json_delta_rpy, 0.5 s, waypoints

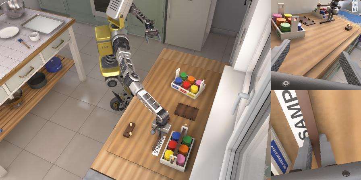R 204 -759 27, -1 0 -100, -79 61 1, 15. L 335 7 204, 2 -98 -18, -100 -2 0, 90. Base. Camera -39 -1521 1328, 8 67 -74, 98 -17 -4

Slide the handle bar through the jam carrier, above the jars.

{"right": {"position": {"x": 0.9, "y": 2.8, "z": 49.7}, "rotation": {"roll": -0.2, "pitch": -0.1, "yaw": 10.5}, "grip": 0.00}, "base": {"forward": 0.0, "left": 0.1, "turn_left": 0.0}}
